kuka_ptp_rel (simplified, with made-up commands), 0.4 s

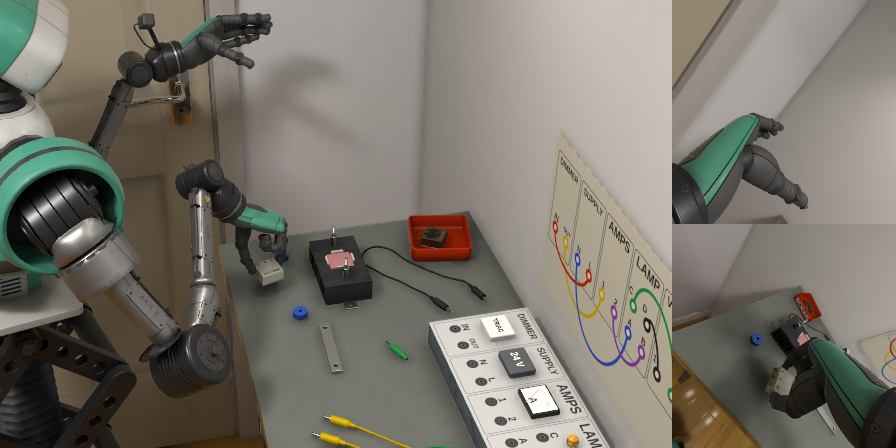R joints 28 31 -46 130 5 -105 49, 408 -114 54, -2 -18 -98, 100 -5 -1, 22, tips 16 20 124, 15 71 125, 6 44 64, -10 42 57, -22 42 52. L joints 14 -10 -7 138 -2 -52 67, 522 113 362, 74 -67 -8, -66 -70 -27, 96, tips 15 12 123, 21 -106 124, 4 -106 125, -13 -107 122, -28 -104 102. Torso joints 283. Camera -300 -1540 1242, 42 70 -57, 86 -51 0

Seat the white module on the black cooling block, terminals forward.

R: PTP_REL {A1 2.20, A2 5.28, A3 5.95, A4 0.77, A5 13.97, A6 9.12, A7 -14.39}
R: GRIP(7.1)
R: SET_middle({middle_x 0.0, middle_y 1.0, middle_z -0.6})
R: SET_ring({ring_x -0.9, ring_y 1.1, ring_z -1.2})
L: PTP_REL {A1 0.00, A2 0.03, A3 0.04, A4 0.01, A5 0.05, A6 0.00, A7 0.00}
